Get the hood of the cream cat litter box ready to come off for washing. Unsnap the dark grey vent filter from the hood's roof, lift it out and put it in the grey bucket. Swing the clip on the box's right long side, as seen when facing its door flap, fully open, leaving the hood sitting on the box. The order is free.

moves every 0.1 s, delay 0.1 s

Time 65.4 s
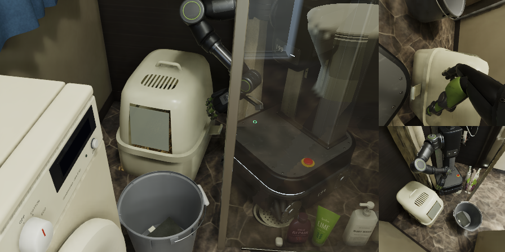C540 R531725541511578561408531477083t516499613i525599610m507602614r489601610l471597591e502635562

hold
hold
hold
hold
hold
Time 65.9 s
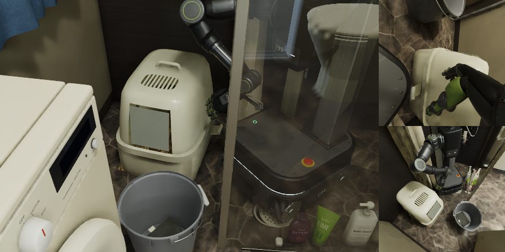C540 R531725541511578561408531477083t516499613i525599610m507602614r489601610l471598591e502635562

hold
hold
hold
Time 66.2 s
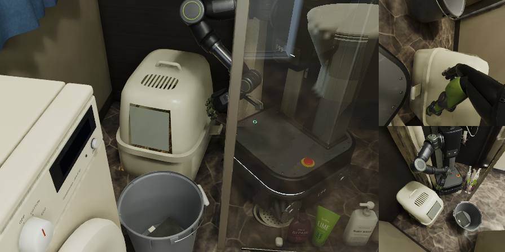C540 R531725541511578561408531477083t516499613i525599610m507602614r489601610l471597591e502635562

hold
hold
hold
hold
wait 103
done
